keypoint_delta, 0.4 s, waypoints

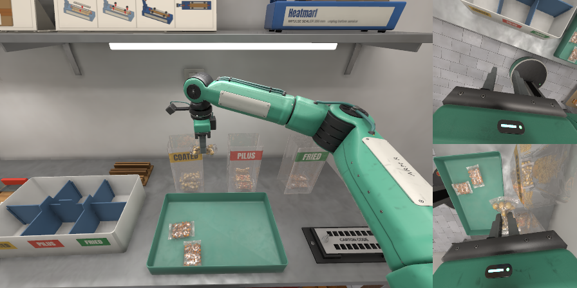R -45 356 491, 1 100 -1, -12 1 99, 13. L -505 316 113, -2 99 14, 99 0 17, 36. Base. Head -9 34. Camera 1441, 0 57 82, 100 0 0

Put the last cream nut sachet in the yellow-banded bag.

R424485591500500507501500498 L500500500 B500500500
